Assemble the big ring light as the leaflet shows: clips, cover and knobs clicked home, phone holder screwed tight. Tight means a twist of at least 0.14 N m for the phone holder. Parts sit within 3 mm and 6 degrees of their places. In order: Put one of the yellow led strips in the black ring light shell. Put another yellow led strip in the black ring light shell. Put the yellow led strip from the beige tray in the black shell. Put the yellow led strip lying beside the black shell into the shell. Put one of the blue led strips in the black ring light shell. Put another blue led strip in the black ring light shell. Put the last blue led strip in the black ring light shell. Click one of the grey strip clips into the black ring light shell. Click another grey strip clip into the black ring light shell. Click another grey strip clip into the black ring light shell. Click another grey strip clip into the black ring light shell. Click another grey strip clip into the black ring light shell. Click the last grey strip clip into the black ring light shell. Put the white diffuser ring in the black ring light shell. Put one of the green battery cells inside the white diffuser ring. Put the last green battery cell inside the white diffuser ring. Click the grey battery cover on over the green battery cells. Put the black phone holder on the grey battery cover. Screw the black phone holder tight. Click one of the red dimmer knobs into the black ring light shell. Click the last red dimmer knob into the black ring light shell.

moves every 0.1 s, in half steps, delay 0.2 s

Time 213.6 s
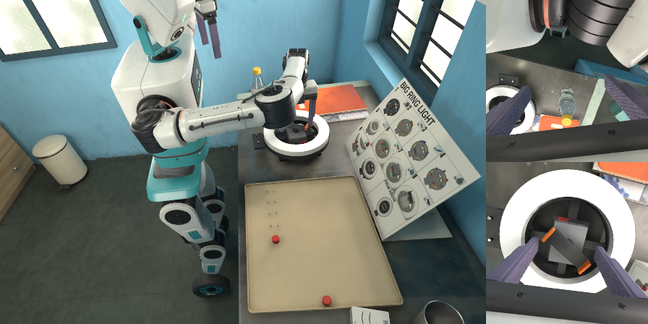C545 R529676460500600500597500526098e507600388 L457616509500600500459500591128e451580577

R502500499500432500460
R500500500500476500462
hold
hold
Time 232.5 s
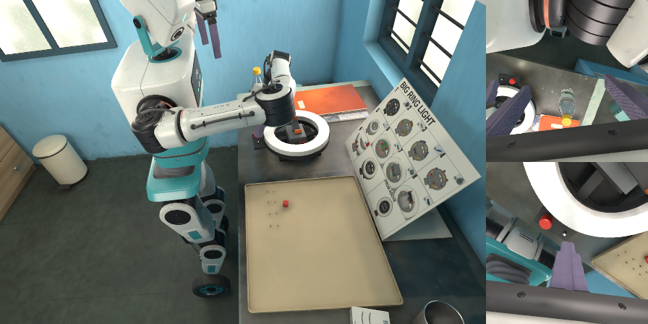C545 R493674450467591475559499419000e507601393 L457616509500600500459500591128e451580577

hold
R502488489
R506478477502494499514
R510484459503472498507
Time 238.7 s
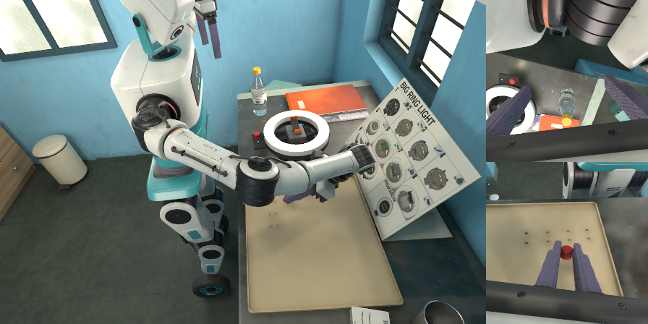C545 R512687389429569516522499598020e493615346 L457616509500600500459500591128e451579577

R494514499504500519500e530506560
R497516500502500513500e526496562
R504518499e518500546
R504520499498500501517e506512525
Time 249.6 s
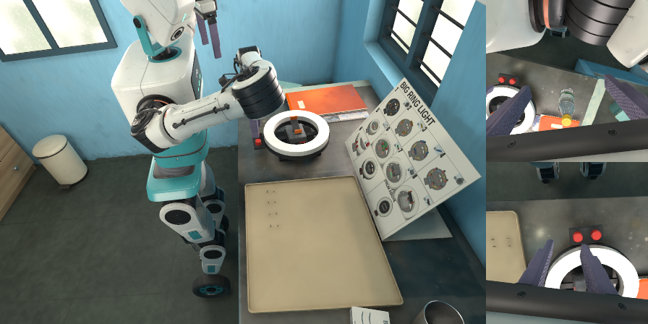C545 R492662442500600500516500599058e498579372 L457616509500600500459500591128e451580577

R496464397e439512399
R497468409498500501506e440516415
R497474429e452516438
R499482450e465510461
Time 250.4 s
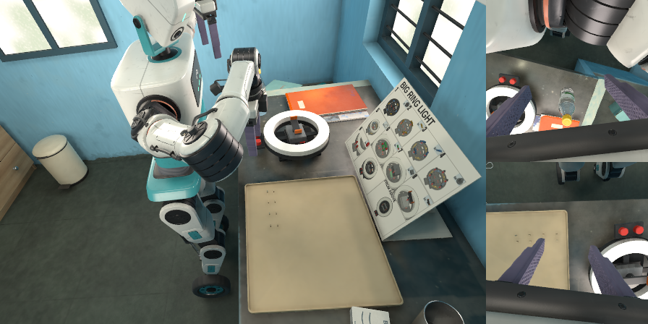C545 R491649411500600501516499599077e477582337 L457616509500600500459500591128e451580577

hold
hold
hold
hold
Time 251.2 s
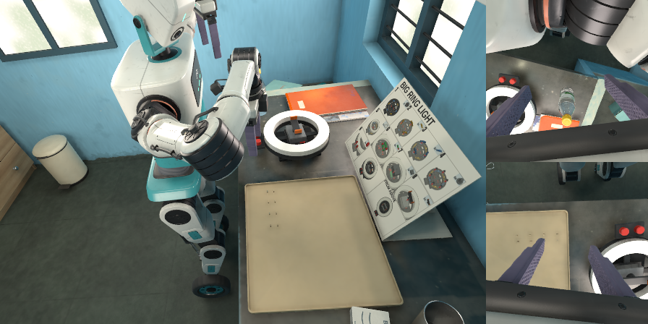C545 R491649411500600500516500599077e477581337 L457616509500600500459500591128e451580577

done
